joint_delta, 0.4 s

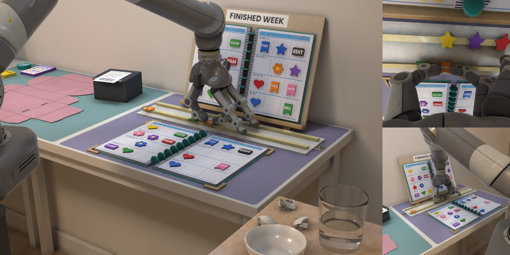R joints 9 55 -48 81 22 73 30, 565 -399 18, 0 -2 -100, -41 -91 2, 16, tips 0 -22 158, 30 120 160, 0 18 160, -30 120 161. Torso joints 723. Base. Camera -916 -667 589, 91 20 -36, 21 -98 -2

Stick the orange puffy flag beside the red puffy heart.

R495463488524476512487485t500502499i500492507m500497499r500491506 B500500500
